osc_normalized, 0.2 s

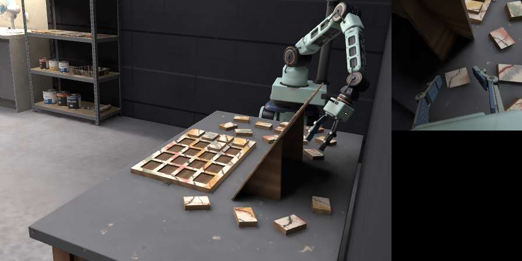R 560 136 64, 25 -44 -86, -86 -51 1, 91. Base. Camera 2089 94 599, -90 -27 -33, -30 95 4

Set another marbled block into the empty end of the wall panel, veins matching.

[0.014, 0.008, -0.016, -0.007, -0.002, 0.012, -0.31, 0.000, 0.000, 0.000]
